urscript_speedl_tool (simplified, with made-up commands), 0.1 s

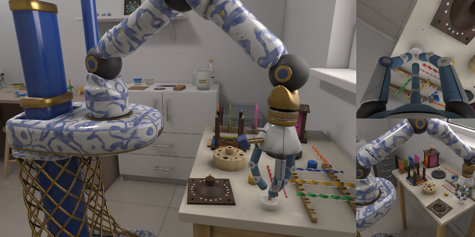R 203 310 500, -6 100 -3, 15 4 99, 18, tips 0 -17 147, 14 8 146, -15 9 146. Base. Camera 363, 0 28 96, 100 2 0

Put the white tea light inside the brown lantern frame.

speedl(in_tool([-0.003, -0.004, 0.029, 0.00, 0.00, 0.00]), a=5)
rq_move(224)
set_thumb([0.000, 0.000, 0.000])
set_index([0.000, 0.000, 0.000])
set_middle([0.000, 0.000, 0.000])
set_base([0.000, 0.000, 0.00])
